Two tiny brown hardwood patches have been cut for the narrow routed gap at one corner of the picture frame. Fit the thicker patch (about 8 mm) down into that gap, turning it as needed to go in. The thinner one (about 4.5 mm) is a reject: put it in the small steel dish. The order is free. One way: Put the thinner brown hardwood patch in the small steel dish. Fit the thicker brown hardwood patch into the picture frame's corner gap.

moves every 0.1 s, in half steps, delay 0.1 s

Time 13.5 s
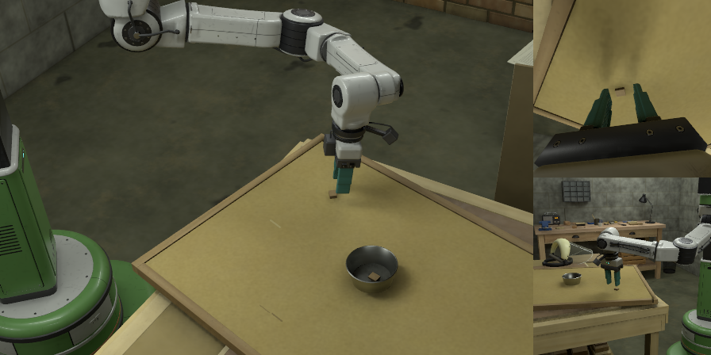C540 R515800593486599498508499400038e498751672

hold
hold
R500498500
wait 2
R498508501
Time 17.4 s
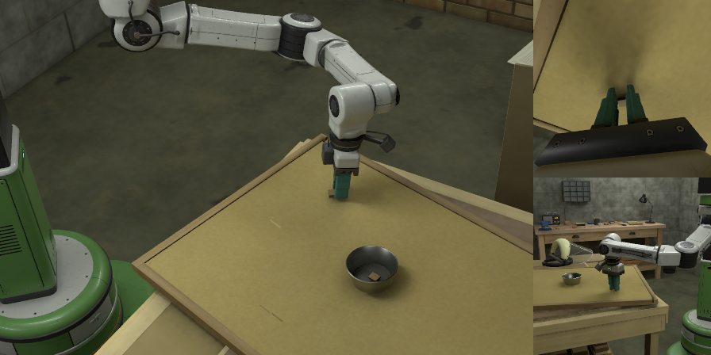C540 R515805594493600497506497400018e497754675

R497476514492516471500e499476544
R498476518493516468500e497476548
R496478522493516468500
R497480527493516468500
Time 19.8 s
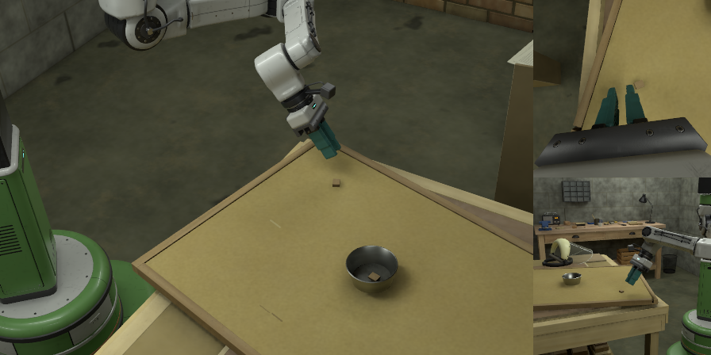C540 R513794612544586476467491406026e488746709

R512494475511492534500
R511494473514492534500
R509496474514490534500
R508500477512490535500
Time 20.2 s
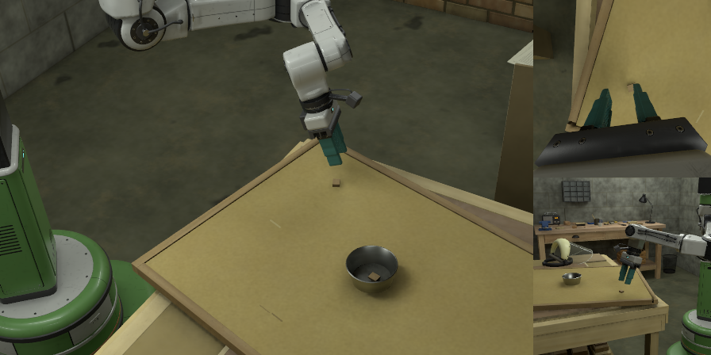C540 R515793607522597488476493403038e494744696

R508508480511490534500
R507514483513490533500
R505520487513492533500
R503526491510492529500
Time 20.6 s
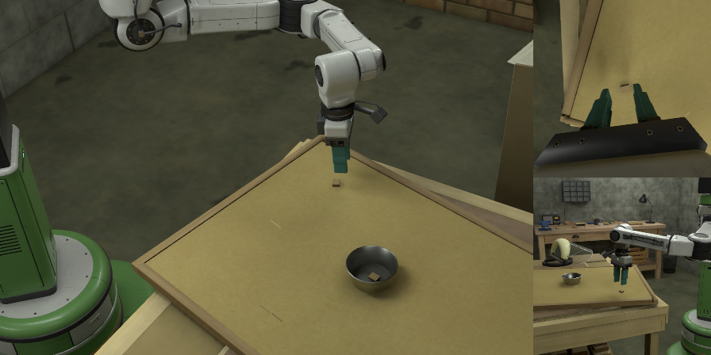C540 R517796603497600498484497401038e497745684

R503528493508494522500
R501522497506496513500
R499512498
R500504500
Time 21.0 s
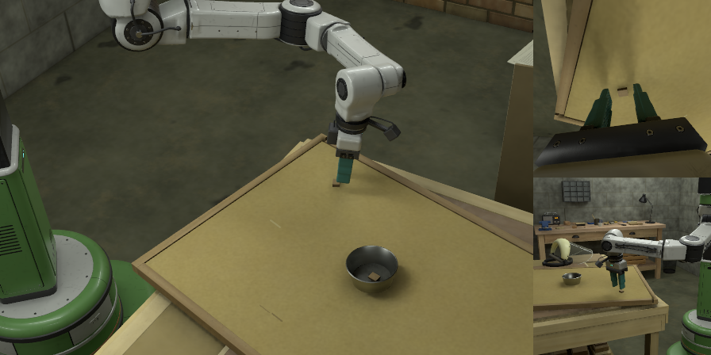C540 R517800602486599502487500401038e498748678

R500500500500500500500
hold
hold
R500508500
R501516502
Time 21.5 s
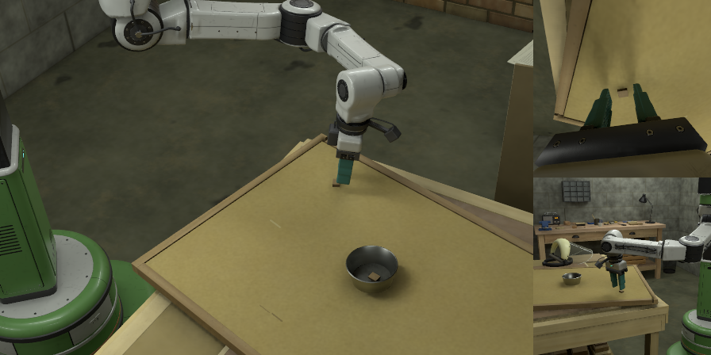C540 R517801602486599502487500401038e498748678

R501524502
R500524500
R500520500
R500512500
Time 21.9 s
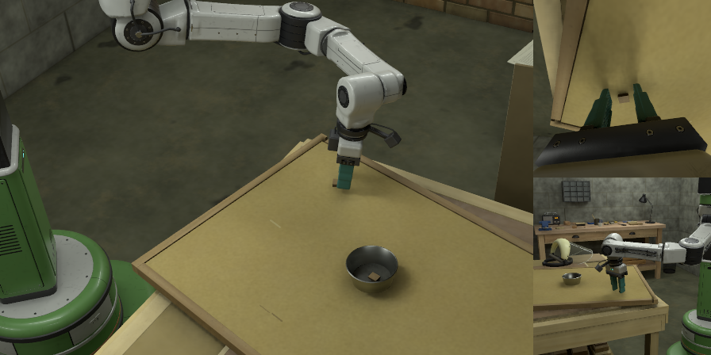C540 R517806602486599502487500401038e497751678

Re499498503
hold
hold
R500500500500500500494
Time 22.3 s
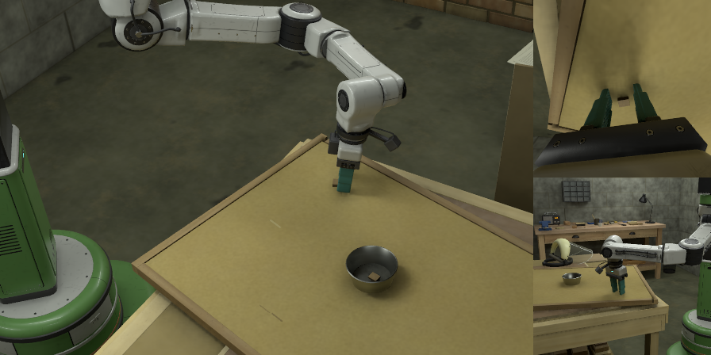C540 R517807602486599502487500401038e497751678

hold
hold
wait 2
R500498500500500500494
hold
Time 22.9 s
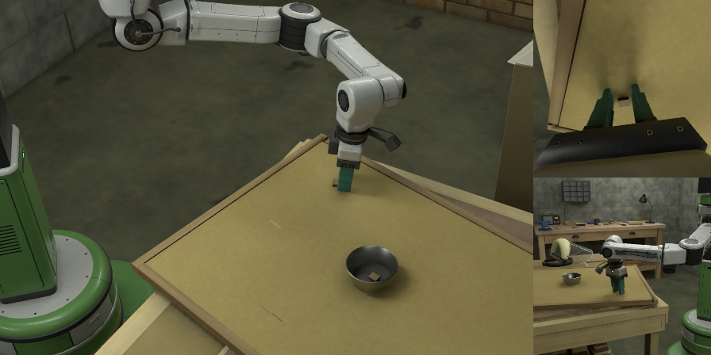C540 R517807602486599502487500401028e497751678

R500500500500500500494
hold
R500500500500500500494
hold
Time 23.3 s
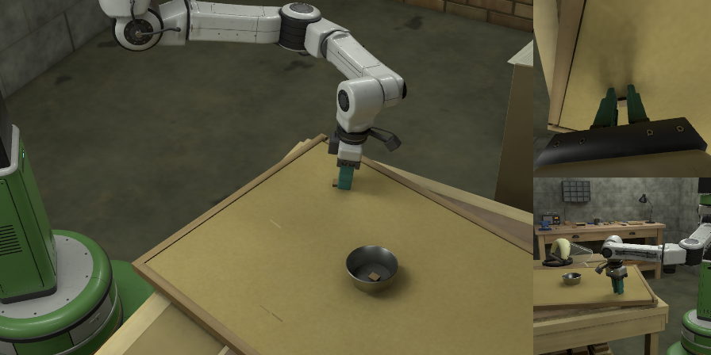C540 R517807602486599502487500401019e497751678

hold
hold
R500498500500500500494
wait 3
R498494501497502495500
R497488502495506489500
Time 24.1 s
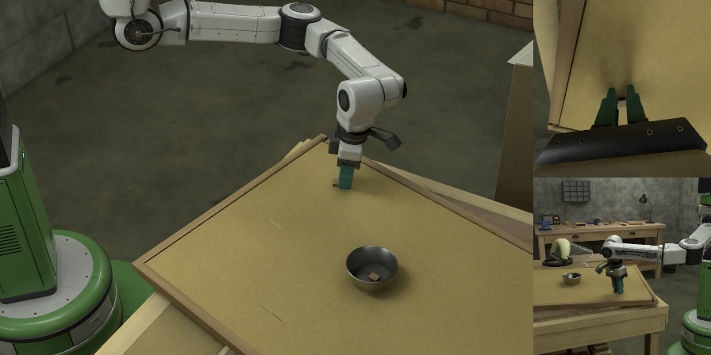C540 R518807602486599502487500401018e497751679

R499482506494508480500
R497478507492510474500
R496476512490512471500
R494476516488514469500e489482558
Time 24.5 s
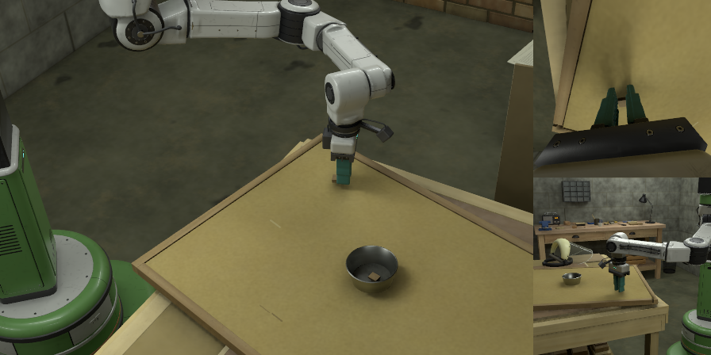C540 R517803603502600496480497402018e496748687

R493478522487514467500
R493480525487514467500
R492480527488514469500
R492482530488514469500
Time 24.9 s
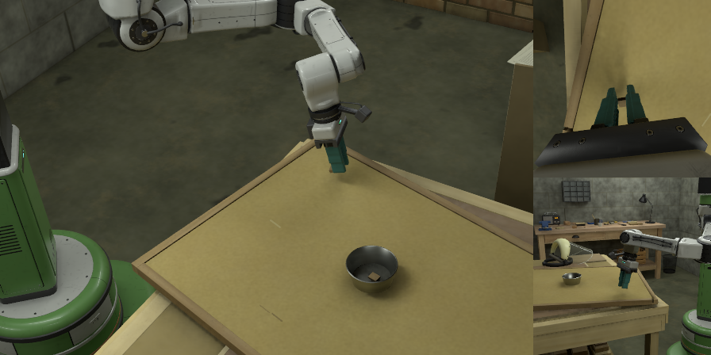C540 R516798608525596485469494405018e492746700

R491484533487514467500
R491486536487514467500
R489488537487514467500
R489490537487514467500
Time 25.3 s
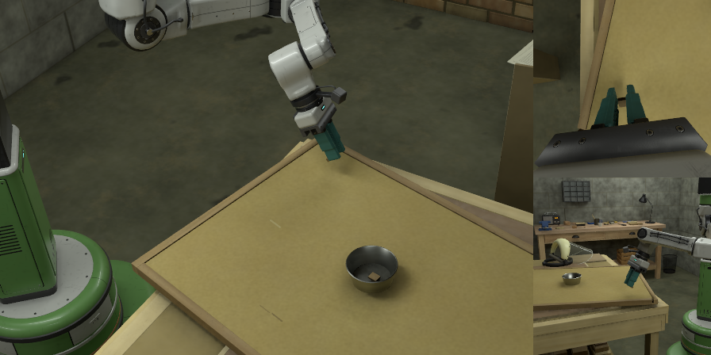C540 R514795615545585473458494410018e484747716

R490492538487514467500
R488492540487514467500
R487494538489514466500
R489496537487514467500
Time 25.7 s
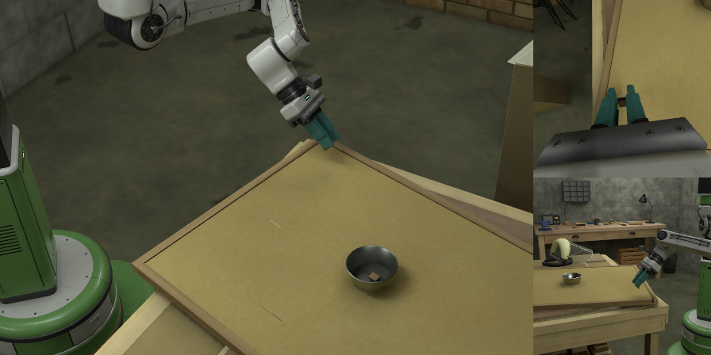C540 R512793624560569460447497415018e470752732

R489498534487514467500
R489498534487514467500
R488500532487514467500
R490504531487514467500
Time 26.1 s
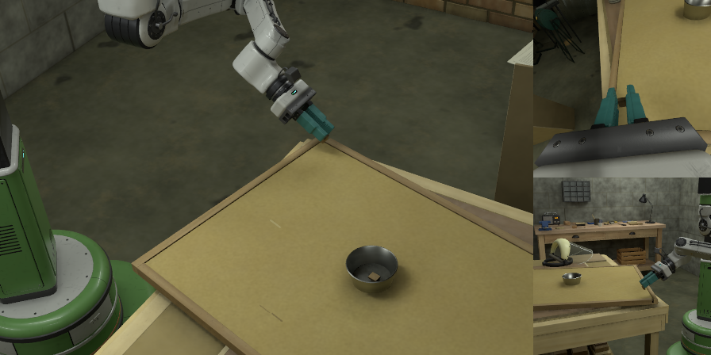C540 R510793631570549448439503421018e450758745

R489506527487514467500
R490506524487514467500
R491508518488514469500
R493512515491512472500
